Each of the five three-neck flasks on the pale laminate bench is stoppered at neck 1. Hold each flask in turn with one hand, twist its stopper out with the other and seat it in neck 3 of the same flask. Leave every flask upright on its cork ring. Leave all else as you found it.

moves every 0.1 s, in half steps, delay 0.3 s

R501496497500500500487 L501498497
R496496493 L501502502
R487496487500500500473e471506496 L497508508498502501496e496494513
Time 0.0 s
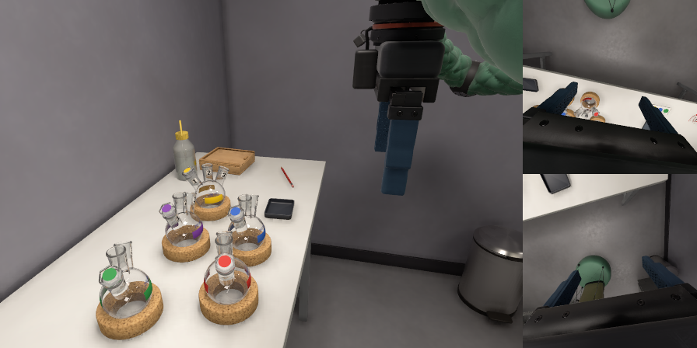C524 R583543461500600500527500596110e678540525 L534536330500600500473500404110e543521211

R469498478500498500500e455496496 L492520520493514504500e490474525
R451498469498494501487e437486491 L486532530487530504500e479452539
R440496461498492501500e428478491 L482538536477548507500e474424555
R436496458497490504487e429470488 L480538537470562508497e475396571
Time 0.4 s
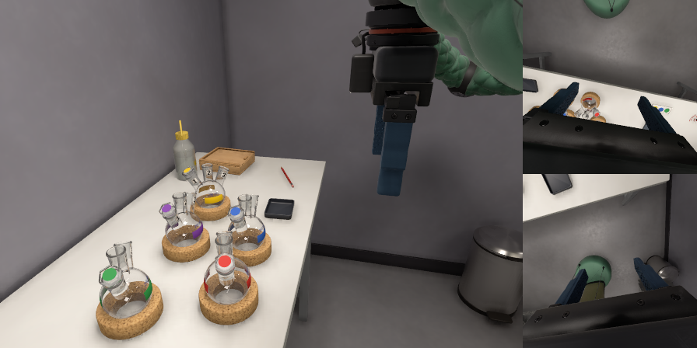C524 R581543459500600500527500596083e676540525 L534538332500600499472499404106e542520212

R436496458497488504500e434468488 L482534536467568510500e480378577
R438494457496486504486e433464487 L481534534466570513500e484382584
R438494457496486504500e435460486 L479534533466570513500e484414589
R438496457497488504500e436466483 L478534536467568510500e480460586
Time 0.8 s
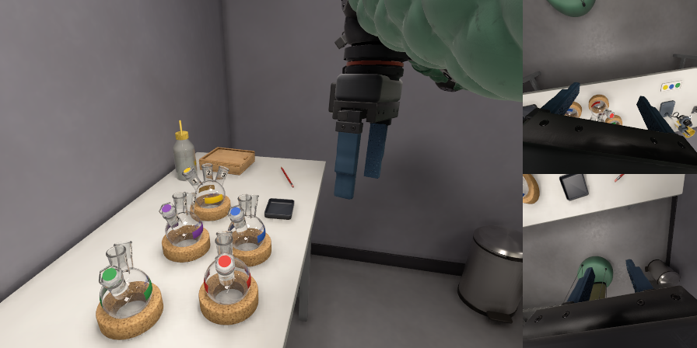C524 R568543452500600498521502598057e664535523 L529547340491598482439480423103e538504222

R436496456497488504500e428484476 L477536538465570511500e479484587
R434498457497488504500 L477536538467570510497e482494581
R436496458495488503500 L476534541467570510500e486492574
R439496459495486503500 L479532542468570512500e489490568
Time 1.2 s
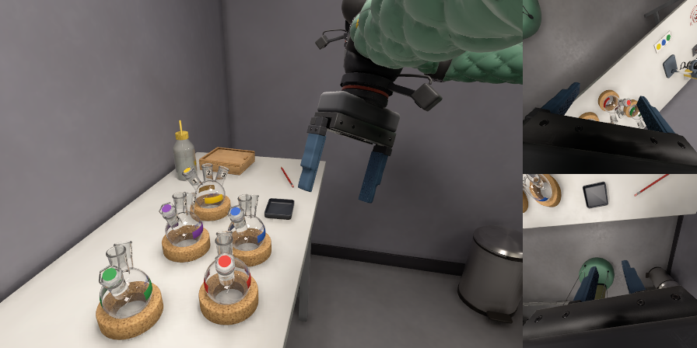C524 R554543444498600496511504599043e651526521 L525555348470590467413460470103e535485239

R438496457497486504500 L480534546466572513500
R438496457497488504500 L480534546466570513500
R438496457497488504500 L479534547467570510500
R436496458497488504500 L480534548467570510500e498490555
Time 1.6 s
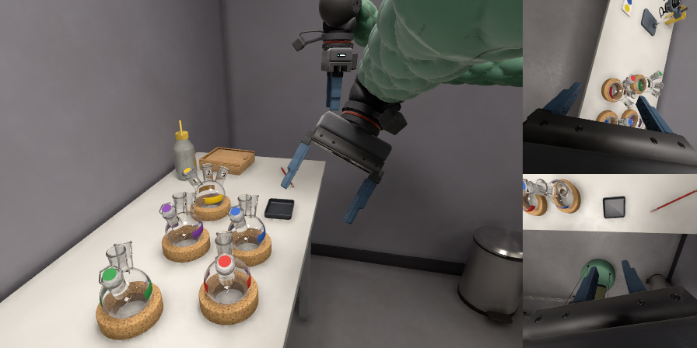C524 R540543435498600492501508600043e637527515 L519563357446578468416453527100e532481254

R438496457496488504500 L482536549467570510500e500486549
R438496457496488504500 L483536551467570510500e501488547
R439496459497488504500 L483534551468570512500e501492538
R436496456497486504500 L483536551468572512500e502492535
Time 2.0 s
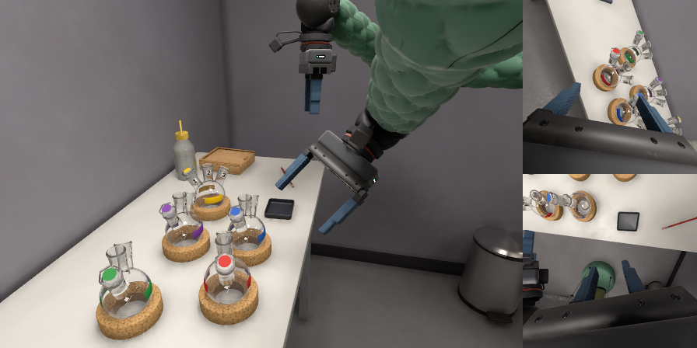C524 R526543427497599490492510599043e623528508 L514571367427566482446462575100e532478265

R436500456497486504500 L484540553467572510500e496510524
R439504459497488504500 L485540555467570510500e487544500
R443512462497490504500 L486544556472556507500e478580491
R448524463496492502500 L485550555482538505500e479580508
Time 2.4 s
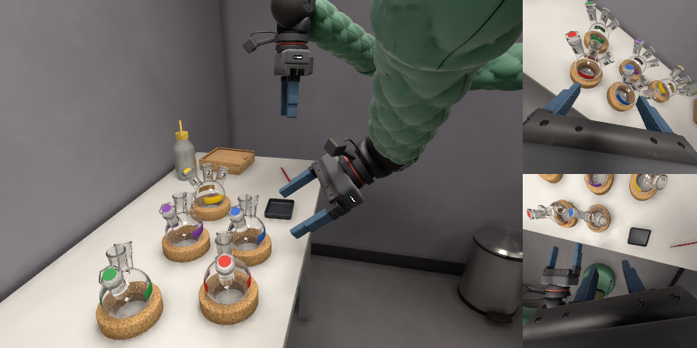C524 R513543418496599486482513598043e611528499 L510579379419558506495482598100e533474274

R465530475498494501500 L485540546494518501500
R487528491 L493524530500506500500
R501516497 L499510516
hold
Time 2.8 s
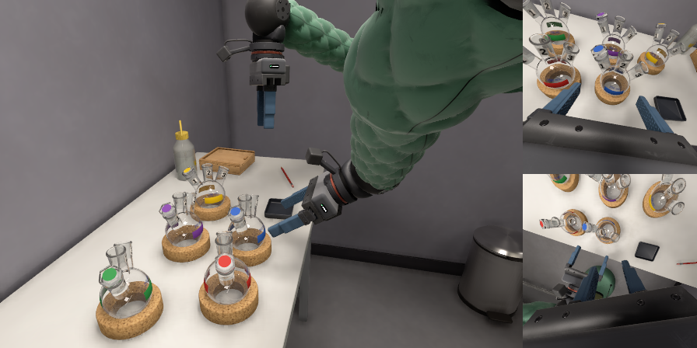C524 R500547411496599484475515596043e602530491 L506589390422557524530501595100e530484275

R503498496
hold
hold
hold
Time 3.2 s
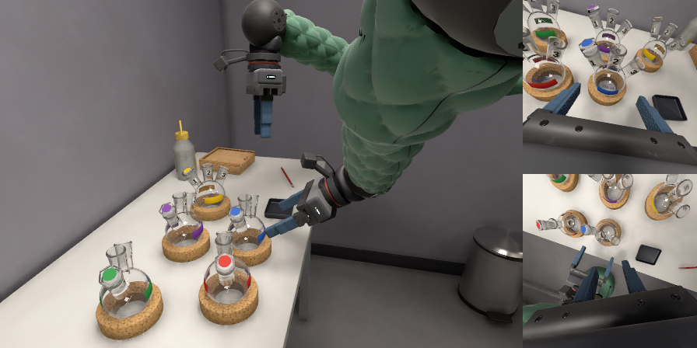C524 R500551411496599484474514596043e601532490 L505592394422557525531500595100e529487278

hold
hold
R503494496
R504492496 L503494496
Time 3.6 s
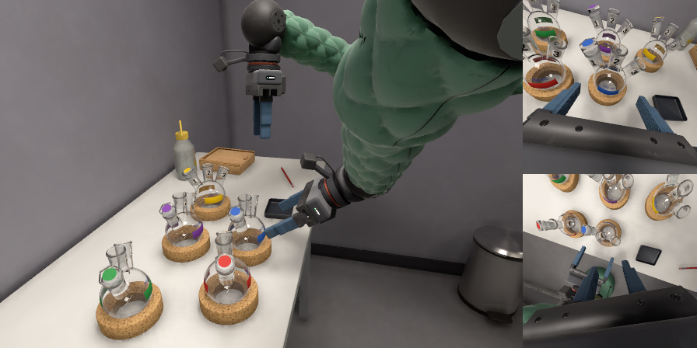C524 R499551411496599484474514596043e601532490 L505592394422557525531500595100e529487278

hold
R504494496 L503496496
R503496496
hold
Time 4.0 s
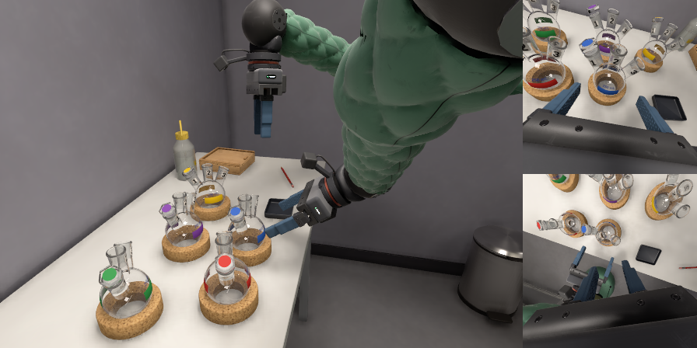C524 R500550410496599484474514596043e601532490 L505592394422557525531500595100e529487278

hold
L492504502
L478514505
L458530510
L439544517
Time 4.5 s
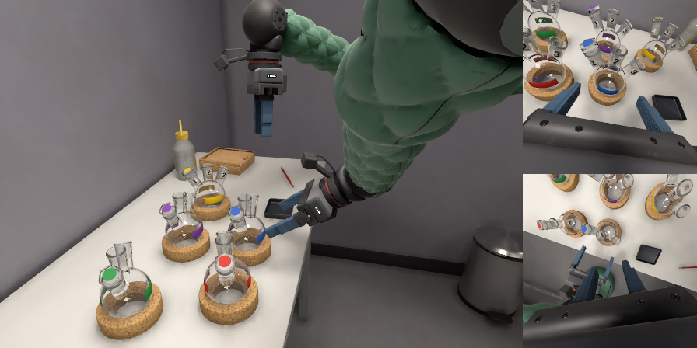C524 R500550410496599484474514596043e601532490 L505592393422557525531500595100e529487278

L437544518e490566516
L447538515e489580501
L462524510501500502500e492566497
L479514504e496536506
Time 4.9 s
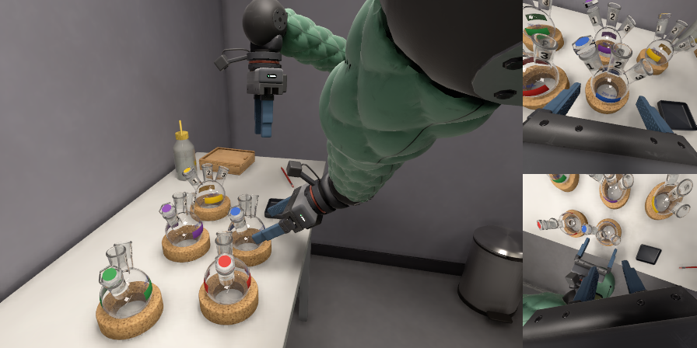C524 R500550410496599484474514596043e601532490 L497598396422558525531500595100e528492280

L492502502
L500498500
L501496497500500500466
L501498497
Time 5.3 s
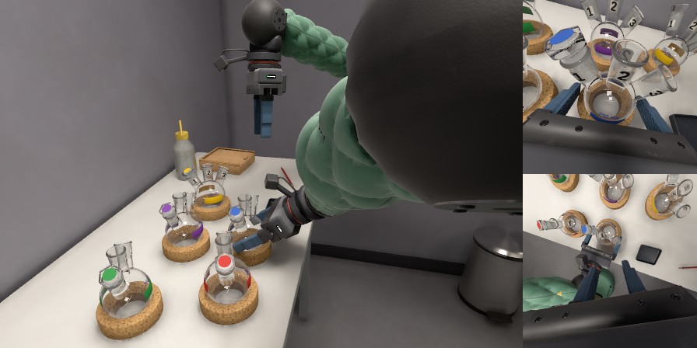C524 R500550410496599484474514596043e601532490 L488605399422557525531500595100e527503280

hold
hold
hold
hold
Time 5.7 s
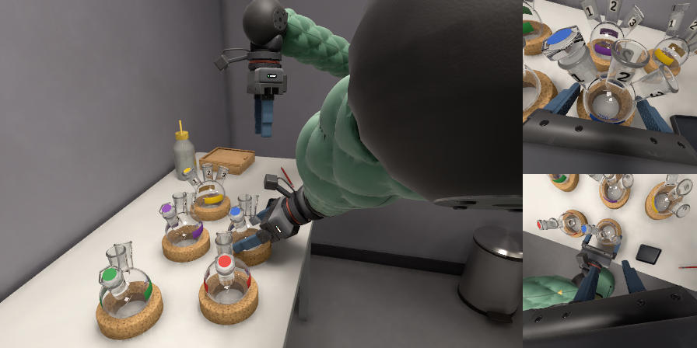C524 R500550410495599484474514596043e601532490 L488605399422557525531500595099e527503280

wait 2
L501484497
L502472499
L509454504498500501500
L517446512493500504500
L518458513479498506500
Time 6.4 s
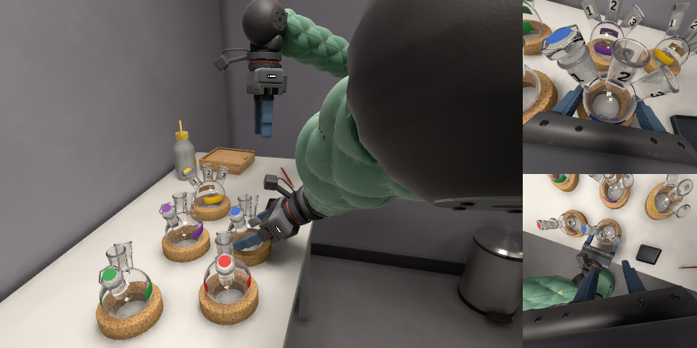C524 R500550410496599484474514596043e601532490 L488604399422557525531500595085e527502280

L515478512467496510500
L515488512463496512500
L517490512463496512500
R501500497 L515490508463496512500
